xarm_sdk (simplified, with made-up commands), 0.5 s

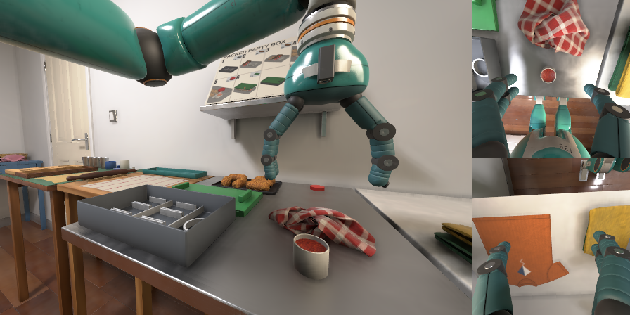R 379 -493 236, 0 0 -100, 0 100 0, 126, tips 0 -75 146, 12 74 147, -12 74 147. L 410 21 130, 5 0 -100, 1 -100 0, 106, tips 0 62 146, 12 -61 147, -12 -61 147. Base. Head 24 4. Camera 177 37 161, 91 40 -7, 40 -92 0
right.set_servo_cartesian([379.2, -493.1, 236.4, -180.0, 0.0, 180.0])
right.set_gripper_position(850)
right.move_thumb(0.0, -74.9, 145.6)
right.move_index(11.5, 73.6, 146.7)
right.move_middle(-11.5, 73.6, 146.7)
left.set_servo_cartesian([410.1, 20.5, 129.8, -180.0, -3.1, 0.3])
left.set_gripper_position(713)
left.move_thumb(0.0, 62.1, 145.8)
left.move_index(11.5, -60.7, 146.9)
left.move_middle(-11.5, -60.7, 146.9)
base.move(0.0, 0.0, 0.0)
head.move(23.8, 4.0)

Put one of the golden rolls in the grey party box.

right.set_servo_cartesian([379.2, -493.2, 236.4, -180.0, 0.0, 179.9])
left.set_servo_cartesian([501.1, 109.9, 114.8, -179.8, -10.8, 1.1])
left.set_gripper_position(507)
left.move_thumb(0.0, 50.1, 146.0)
left.move_index(11.5, -39.9, 146.9)
left.move_middle(-11.5, -39.9, 146.9)
base.move(0.1, 0.1, 0.0)
